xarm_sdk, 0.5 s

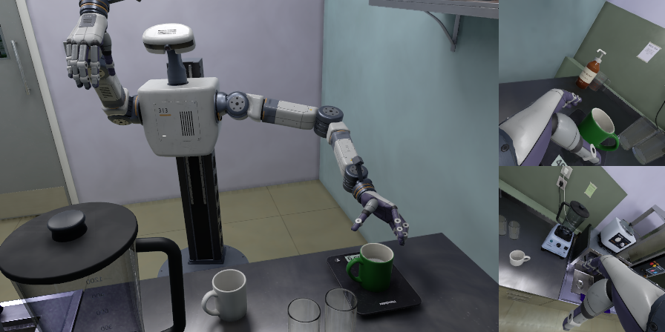R 624 -34 548, 0 0 -100, 100 0 0, 96, tips 15 -12 123, 21 106 124, 4 106 125, -13 107 122, -28 104 102. L 638 623 120, 87 -37 -33, -40 -91 -4, 96, tips 15 12 123, 21 -106 124, 4 -106 125, -13 -107 122, -28 -104 102. Camera 1524 359 733, -90 -7 -42, -5 100 -5
right.set_servo_cartesian([624.3, -33.8, 548.1, -180.0, 0.0, 90.0])
right.set_gripper_position(850)
right.move_thumb(15.0, -12.0, 123.1)
right.move_index(21.1, 105.6, 124.2)
right.move_middle(4.0, 106.3, 125.3)
right.move_ring(-12.5, 106.7, 121.6)
right.move_little(-28.1, 104.4, 102.2)
left.set_servo_cartesian([638.2, 623.0, 119.5, -173.0, -70.6, -30.5])
left.set_gripper_position(850)
left.move_thumb(15.1, 12.0, 123.1)
left.move_index(21.1, -105.7, 124.2)
left.move_middle(4.0, -106.2, 125.3)
left.move_ring(-12.5, -106.9, 121.5)
left.move_little(-28.1, -104.4, 102.2)

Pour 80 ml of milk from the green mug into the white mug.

right.set_servo_cartesian([624.8, -33.9, 547.8, -180.0, 0.0, 90.0])
left.set_servo_cartesian([637.3, 632.0, 97.6, -180.2, -77.8, -19.8])
